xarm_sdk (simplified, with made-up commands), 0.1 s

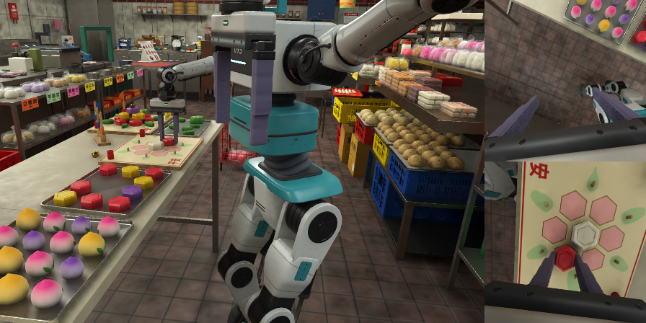R 221 -507 34, 0 1 -100, 85 -53 0, 45. L 325 407 323, 0 0 -100, 0 -100 0, 128. Base. Camera 562 933 467, -40 -85 -34, -91 41 2
right.set_servo_cartesian([221.3, -506.6, 34.4, 180.0, -0.4, 58.2])
right.set_gripper_position(300)
left.set_servo_cartesian([325.4, 407.5, 323.0, -180.0, -0.1, 0.1])
left.set_gripper_position(850)
base.move(0.0, 0.0, 0.0)

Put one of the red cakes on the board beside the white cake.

right.set_servo_cartesian([221.3, -506.6, 34.4, 179.8, -0.4, 58.2])
right.set_gripper_position(413)
left.set_servo_cartesian([325.7, 407.2, 323.0, -180.0, -0.1, 0.1])
